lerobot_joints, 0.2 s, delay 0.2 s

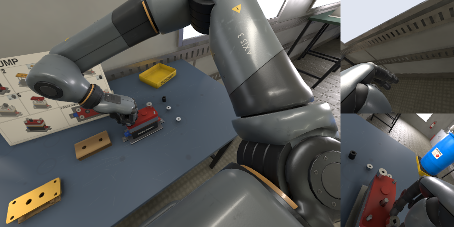R joints 121 41 -109 95 -61 103 -10, 428 -61 940, 0 1 -100, -28 -96 -1, 6, tips 16 30 123, 25 60 124, 6 45 64, -13 42 57. L joints -35 59 64 135 61 -101 45, 314 567 1010, 0 1 -100, -70 -71 -1, 96, tips 17 13 122, 29 -106 123, 6 -107 125, -18 -107 121. Torso joints 532. Base. Camera 119 -40 1285, 57 -35 -74, -52 -85 0
{"right_j1.pos": 120.8, "right_j2.pos": 40.5, "right_j3.pos": -108.9, "right_j4.pos": 95.3, "right_j5.pos": -60.9, "right_j6.pos": 103.1, "right_j7.pos": -9.9, "right_grip.pos": 6, "right_thumb_x.pos": 16.0, "right_thumb_y.pos": 30.0, "right_thumb_z.pos": 122.9, "right_index_x.pos": 24.7, "right_index_y.pos": 60.3, "right_index_z.pos": 124.4, "right_middle_x.pos": 5.6, "right_middle_y.pos": 44.5, "right_middle_z.pos": 64.0, "right_ring_x.pos": -13.5, "right_ring_y.pos": 42.1, "right_ring_z.pos": 56.9, "left_j1.pos": -35.3, "left_j2.pos": 59.4, "left_j3.pos": 64.4, "left_j4.pos": 134.5, "left_j5.pos": 60.5, "left_j6.pos": -100.9, "left_j7.pos": 44.6, "left_grip.pos": 100, "left_thumb_x.pos": 16.9, "left_thumb_y.pos": 12.7, "left_thumb_z.pos": 122.0, "left_index_x.pos": 29.1, "left_index_y.pos": -106.0, "left_index_z.pos": 123.5, "left_middle_x.pos": 5.6, "left_middle_y.pos": -106.9, "left_middle_z.pos": 124.6, "left_ring_x.pos": -18.0, "left_ring_y.pos": -107.0, "left_ring_z.pos": 121.0, "t1.pos": 532.0, "forward.pos": 0.0, "left.pos": 0.0, "turn_left.pos": 0.0}

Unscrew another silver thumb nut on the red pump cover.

{"right_j1.pos": 125.2, "right_j2.pos": 51.0, "right_j3.pos": -104.5, "right_j4.pos": 116.1, "right_j5.pos": -85.9, "right_j6.pos": 90.4, "right_j7.pos": -47.6, "right_grip.pos": 0, "right_thumb_x.pos": 20.2, "right_thumb_y.pos": 47.8, "right_thumb_z.pos": 116.9, "right_index_x.pos": 23.7, "right_index_y.pos": 43.3, "right_index_z.pos": 117.4, "right_middle_x.pos": 5.6, "right_middle_y.pos": 44.8, "right_middle_z.pos": 64.0, "right_ring_x.pos": -13.4, "right_ring_y.pos": 42.7, "right_ring_z.pos": 56.2, "left_j1.pos": -35.3, "left_j2.pos": 59.4, "left_j3.pos": 64.4, "left_j4.pos": 134.8, "left_j5.pos": 60.5, "left_j6.pos": -101.1, "left_j7.pos": 44.7, "left_grip.pos": 100, "left_thumb_x.pos": 16.9, "left_thumb_y.pos": 12.7, "left_thumb_z.pos": 122.0, "left_index_x.pos": 29.1, "left_index_y.pos": -106.0, "left_index_z.pos": 123.5, "left_middle_x.pos": 5.6, "left_middle_y.pos": -106.9, "left_middle_z.pos": 124.6, "left_ring_x.pos": -18.0, "left_ring_y.pos": -107.0, "left_ring_z.pos": 121.0, "t1.pos": 532.2, "forward.pos": 0.0, "left.pos": 0.0, "turn_left.pos": 0.0}
